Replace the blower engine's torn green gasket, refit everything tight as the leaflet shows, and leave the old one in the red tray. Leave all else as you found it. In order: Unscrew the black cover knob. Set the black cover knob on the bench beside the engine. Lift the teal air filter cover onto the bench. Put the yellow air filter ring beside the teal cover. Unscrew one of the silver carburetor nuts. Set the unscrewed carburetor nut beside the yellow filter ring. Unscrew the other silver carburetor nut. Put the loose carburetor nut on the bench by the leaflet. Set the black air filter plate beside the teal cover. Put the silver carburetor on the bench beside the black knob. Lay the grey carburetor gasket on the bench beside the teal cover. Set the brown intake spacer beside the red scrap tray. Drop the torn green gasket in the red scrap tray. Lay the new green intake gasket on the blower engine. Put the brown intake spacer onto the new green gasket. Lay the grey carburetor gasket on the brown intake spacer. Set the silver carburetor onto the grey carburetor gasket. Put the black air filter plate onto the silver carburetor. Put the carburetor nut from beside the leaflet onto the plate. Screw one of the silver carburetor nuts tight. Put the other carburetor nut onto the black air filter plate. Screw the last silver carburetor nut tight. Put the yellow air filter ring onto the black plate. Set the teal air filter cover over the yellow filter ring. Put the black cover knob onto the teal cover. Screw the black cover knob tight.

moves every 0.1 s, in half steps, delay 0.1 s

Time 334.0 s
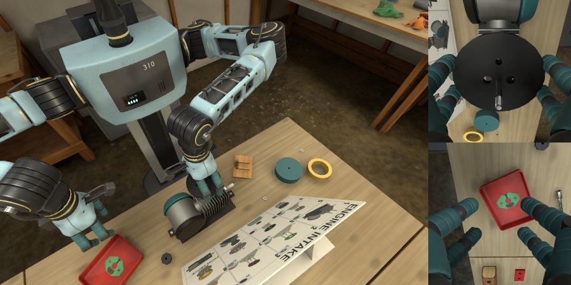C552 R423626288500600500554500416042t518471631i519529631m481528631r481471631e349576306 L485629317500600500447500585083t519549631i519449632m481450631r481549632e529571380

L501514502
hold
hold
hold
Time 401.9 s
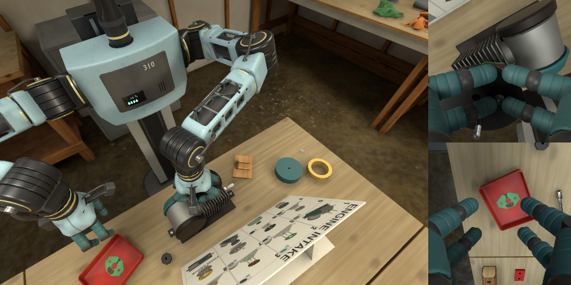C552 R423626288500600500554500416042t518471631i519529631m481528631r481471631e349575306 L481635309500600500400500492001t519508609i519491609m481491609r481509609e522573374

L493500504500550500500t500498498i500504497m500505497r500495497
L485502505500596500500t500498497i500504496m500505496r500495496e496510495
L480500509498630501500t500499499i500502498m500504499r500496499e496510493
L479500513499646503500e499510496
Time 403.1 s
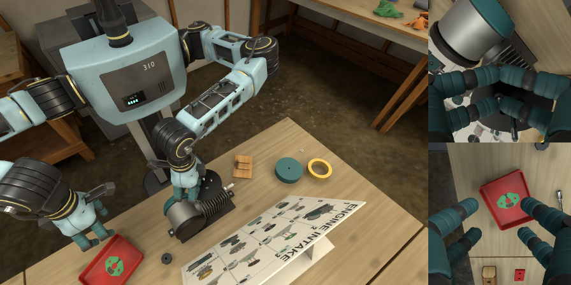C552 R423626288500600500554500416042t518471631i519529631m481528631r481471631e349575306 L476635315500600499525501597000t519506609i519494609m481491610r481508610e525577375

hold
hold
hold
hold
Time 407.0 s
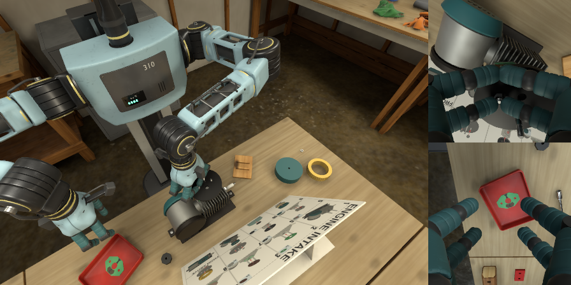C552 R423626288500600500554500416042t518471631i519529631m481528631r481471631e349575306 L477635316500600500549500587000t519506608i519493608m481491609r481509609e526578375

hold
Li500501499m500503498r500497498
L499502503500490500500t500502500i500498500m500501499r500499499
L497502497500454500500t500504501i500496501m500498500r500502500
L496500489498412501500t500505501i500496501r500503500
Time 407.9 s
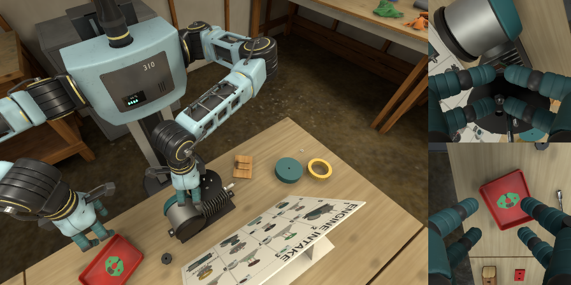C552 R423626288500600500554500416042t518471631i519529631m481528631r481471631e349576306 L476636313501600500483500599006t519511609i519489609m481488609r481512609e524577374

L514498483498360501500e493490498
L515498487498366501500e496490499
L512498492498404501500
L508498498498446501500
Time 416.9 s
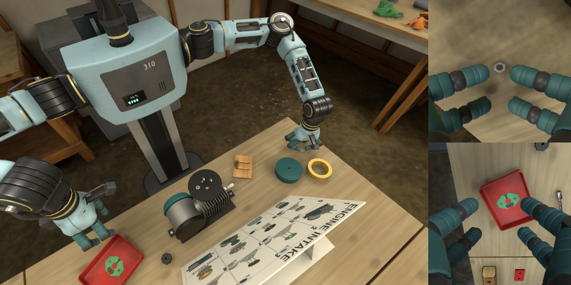C552 R424626288500600500554500416042t518471631i519529631m481528631r481471631e349575306 L576680377500600501400500496016t519516609i519484609m481484609r481516609e550593441

hold
hold
Lt500495500i500505500m500505500r500495500
hold
Lt500495500i500505500m500505500r500495500
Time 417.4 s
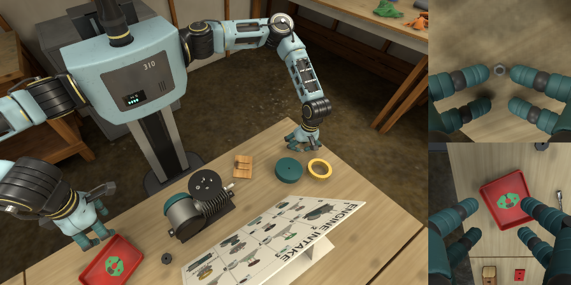C552 R423626288500600500554500416042t518471631i519529631m481528631r481471631e349575306 L576682377501600500400501496015t519515609i519484609m481485609r481516609e550593441

Lt500495500i500505500m500505500r500495500
Lt500495500i500505500m500505500r500495500
Lt500501500i500501500m500505500r500495500
Lt500502500m500505500r500495500
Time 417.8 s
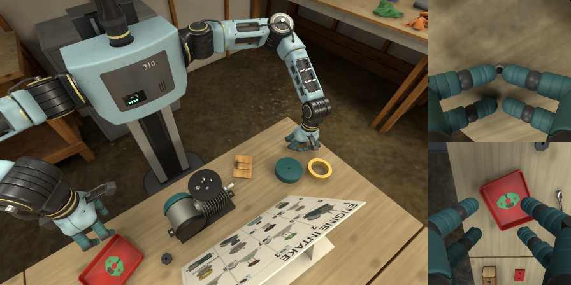C552 R423626288500600500554500416042t518471631i519529631m481528631r481471631e349575306 L576681377501600500400501496003t519509609i519490610m481491609r481509609e550593441

Lt500499499i500502498m500501499r500499499
Lt500496498i500505497m500502497r500498497
hold
Lt500497499
L499494503m500503498r500497498
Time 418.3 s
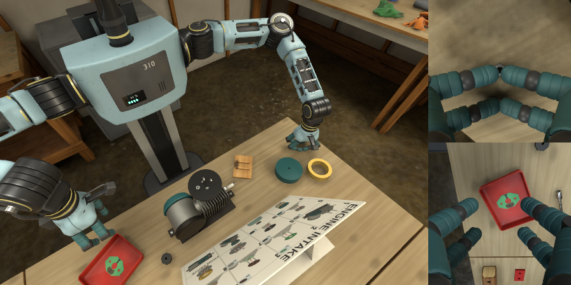C552 R423626288500600500554500416042t518471631i519529631m481528631r481471631e349575306 L576681377501600500400501496001t519508608i519492608m481494608r481507608e550593441

L499488503t500497498i500505497m500503498
L500480500
L500472500
L498460501
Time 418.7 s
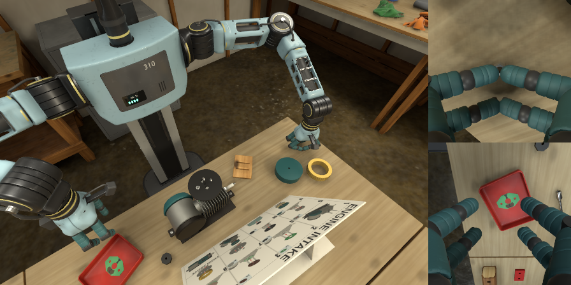C552 R424626288500600500554500416042t518471631i519529631m481528631r481471631e349575306 L576679377501600500400501496001t519508608i519491608m481494608r481506608e550593442

L498450501
L498452501
L498460501
hold
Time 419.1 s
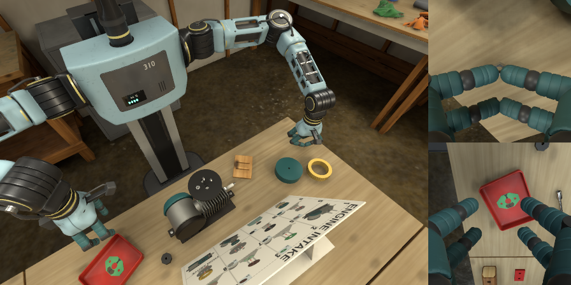C552 R423626288500600500554500416042t518471631i519529631m481528631r481471631e349575306 L576672377501600500400501496001t519508608i519491609m481494608r481506608e549592444

L498488501
hold
hold
L488492495
L474484485
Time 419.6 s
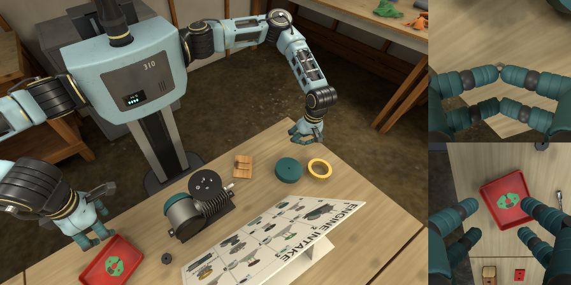C552 R423626288500600500554500416042t518471631i519529631m481528631r481471631e349575306 L576670377500600500400500496001t519508608i519491609m481494608r481506608e549591445

L450470470500502500500
L427458456
Re500500500 L407446444501504502500e507484475
L394440437e507480464
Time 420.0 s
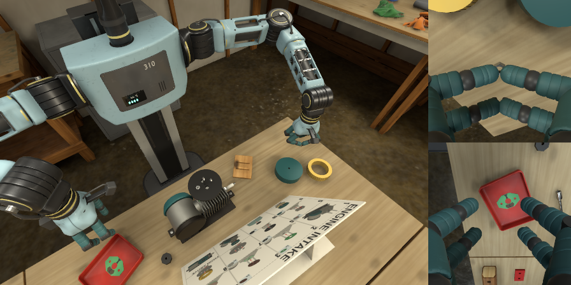C552 R424626288500600500554500416042t518471631i519529631m481528631r481471631e349575306 L570667373501600500400501497001t519508608i519491609m481494608r481506608e549590444

L388436433501504502500e509474455
L386434433
L386434431501504502500
L386434431
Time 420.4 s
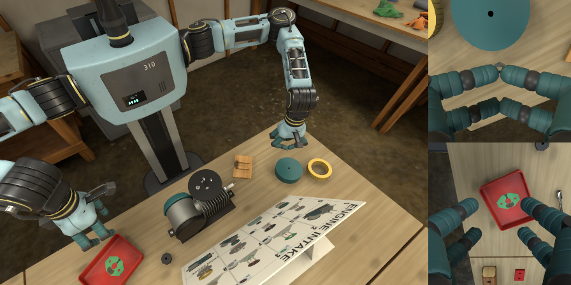C552 R423626288500600500554500416042t518471631i519529631m481528631r481471631e349575306 L552657363500600500400500499000t519508608i519491609m481494608r481506608e550587438

L384436432501504502500
L384434432500504500500
L386434431498504501500e491466406
L386434431498504501500e484462402
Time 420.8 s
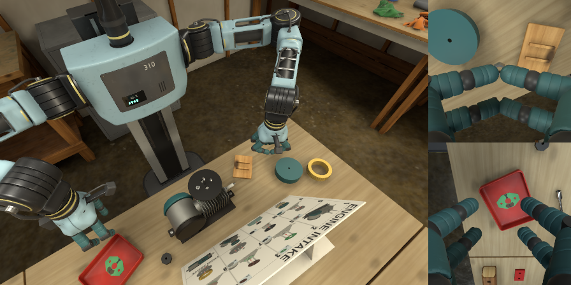C552 R423626288500600500554500416042t518471631i519529631m481528631r481471631e349575306 L534646351500600501400500501000t519508608i519491609m481494608r481506608e551583425

L386436431499504503500e477460400
L386434431
L386434431501504502500
L386434433
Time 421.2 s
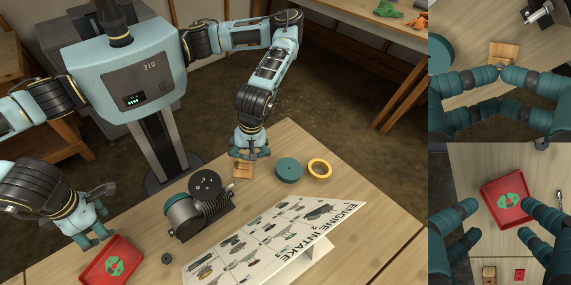C552 R423626288500600500554500416042t518471631i519529631m481528631r481471631e349575306 L515635340500600501400500503000t519508608i519491609m481494608r481506608e547576409

L390438437498504501500
L397448440499504503500e443470413
L418480455
L444516468
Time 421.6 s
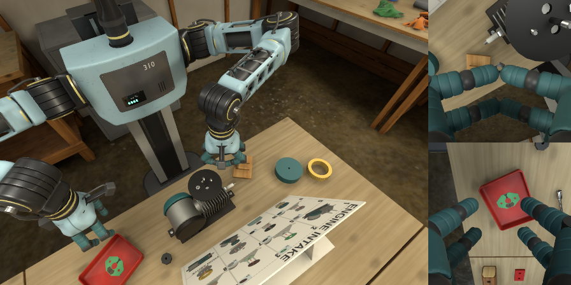C552 R423626288500600500554500416042t518471631i519529631m481528631r481471631e349575306 L497625329500600501400500505000t519508608i519491609m481494608r481506608e539571393

L470540484
L490544495
L498530501t500497499i500506496m500503498r500497498
L501516504
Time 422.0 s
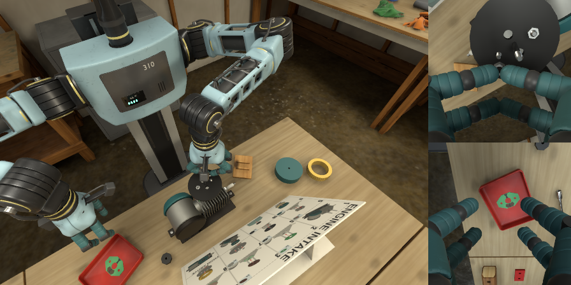C552 R423626288500600500554500416042t518471631i519529631m481528631r481471631e349575306 L489629325499600501400499505000t519508608i519491609m481494608r481506608e535572386

hold
hold
hold
hold
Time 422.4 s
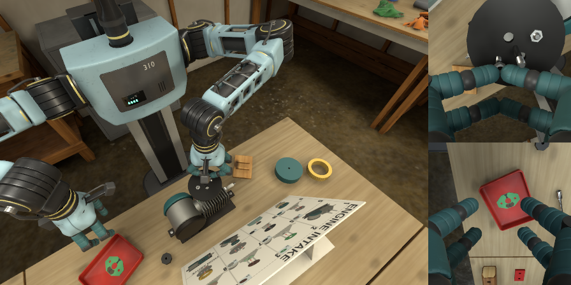C552 R423626288500600500554500416042t518471631i519529631m481528631r481471631e349575306 L489631325499600501400499506000t519509609i519492608m481494608r481506608e535573386

hold
L503500503
hold
hold
hold
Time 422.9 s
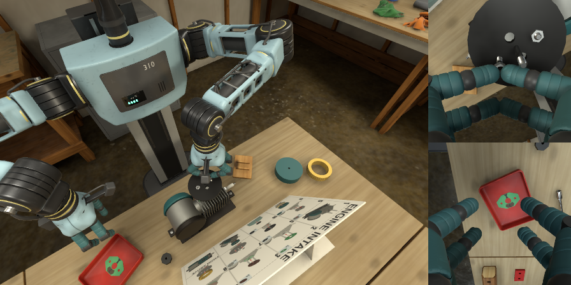C552 R423626288500600500554500416042t518471631i519529631m481528631r481471631e349575306 L490631325499600501400499506000t519509609i519492608m481494608r481506608e535573387

hold
L499504504497500499500
L499508504
L499510504
L499510503499500498500
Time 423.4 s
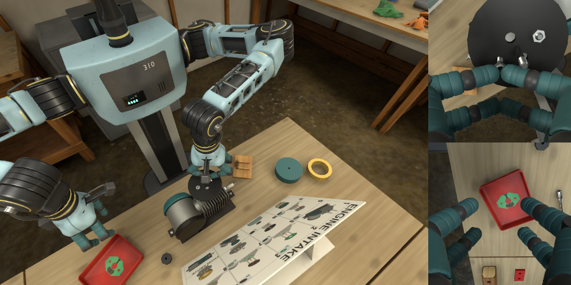C552 R423626288500600500554500416042t518471631i519529631m481528631r481471631e349575306 L490632325500600500400500506000t519509609i519492608m481494608r481506608e535573387

L501510502
L501510502
Lt500496497i500505497
hold
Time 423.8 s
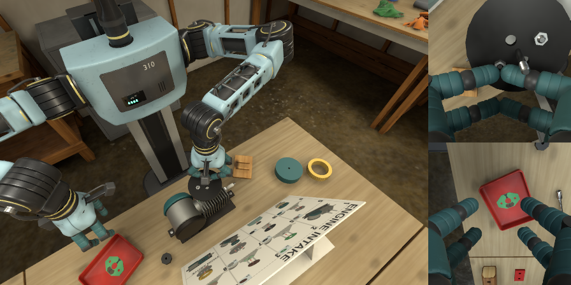C552 R423626288500600500554500416042t518471631i519529631m481528631r481471631e349575306 L490634325500600500400500506000t519508609i519494607m481494608r481506608e535574386

Lm500504498r500496498
L503502503
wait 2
L511500501500544500500t500495497i500505497m500507495r500493495
L516500499500590500500i500506496e506508505
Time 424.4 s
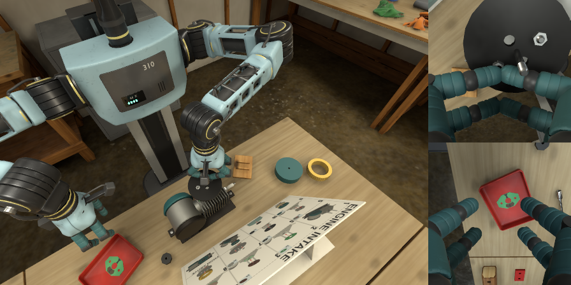C552 R423626288500600500554500416042t518471631i519529631m481528631r481471631e349575306 L489634325501600500400501506000t519507608i519495607m481494608r481506608e535574386

L522500495500626500500i500504497m500506496r500494496e505512503
L522500491500638500500t500493495i500507494m500509492r500491492e502510499
L521500487500642500500
L518500484500644500500i500508495m500509493
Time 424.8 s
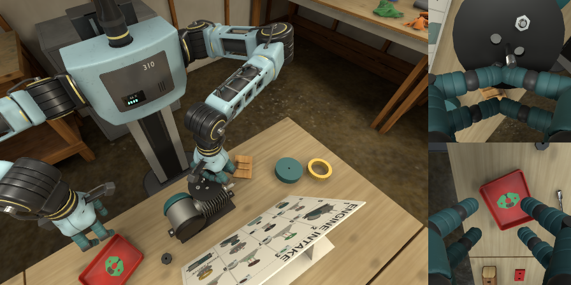C552 R423626288500600500554500416042t518471631i519529631m481528631r481471631e349575306 L492634324500600500419501559000t519507608i519496606m481495608r481506608e536575387

L514500479500644500500i500507495r500491493
L509498476500644500500e491512484
L503498476500644500500t500495496i500505496m500507495r500493495e488508483
L497498478500634500500t500498498i500500499m500502498r500498498e485506480
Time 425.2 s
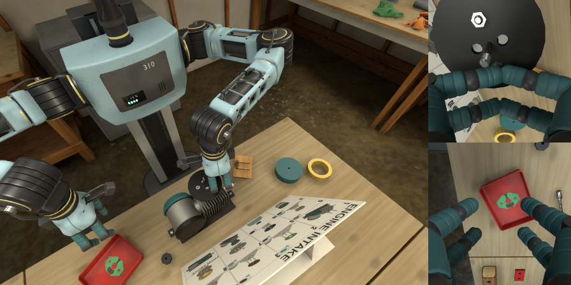C552 R423626288500600500554500416042t518471631i519529631m481528631r481471631e349575306 L494634321500600500487500599000t519507608i519496606m481495607r481505607e536578385

L495498485500594500500t500501500i500497501m500499500r500501500
Lm500499500r500501500
L499500498t500499499i500499500m500500499r500500499
Lt500495497i500505497m500505496r500495496
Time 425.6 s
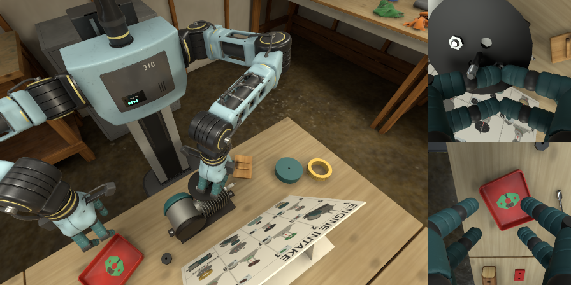C552 R423626288500600500554500416042t518471631i519529631m481528631r481471631e349575306 L494634318500600500545500589000t519508608i519494607m481493608r481507608e534579383

Lt500492495i500509494m500510493r500490493
hold
Lt500493495
hold
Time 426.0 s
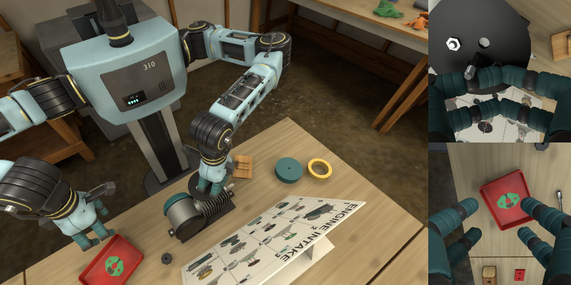C552 R423626288500600500554500416042t518471631i519529631m481528631r481471631e349575306 L494634318500600500546500589000t519507608i519496606m481495607r481506607e534579383

hold
Lt500493495i500507495m500509493r500491493
hold
Li500506495m500508493
Lt500494495r500492493
Lt500496497i500503497m500505496r500495496
L496498499t500502499i500497500m500498499r500502499
Lt500506501i500491503m500492502r500508502
Lt500506501i500490503m500491502r500508502
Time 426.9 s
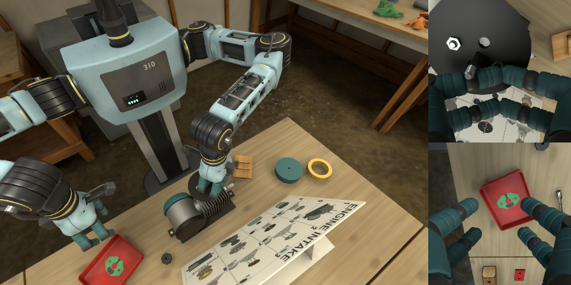C552 R423626288500600500554500416042t518471631i519529631m481528631r481471631e349575306 L494634318500600500546500589000t519508608i519495606m481494607r481506607e534579383

Li500493503m500493502
Lm500497501r500503501
Lt500500501r500500501
Lt500499500i500500501m500501500
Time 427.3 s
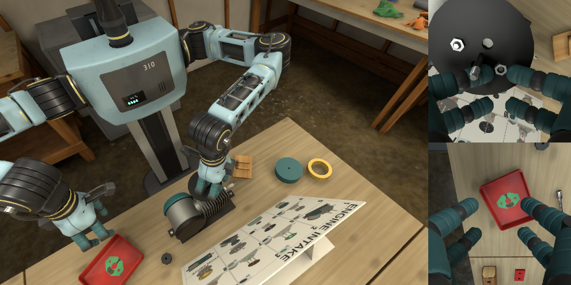C552 R423626288500600500554500416042t518471631i519529631m481528631r481471631e349575306 L493634318500600500546500589010t519513609i519487609m481486609r481514609e534579383

Lr500499500
Li500501501r500499500
Li500501501
Li500501501
L500500506500482500500t500499500i500502500m500501500r500499500
L502500512500438500500
L504500520500394500500
L503500524500364500500e509488514
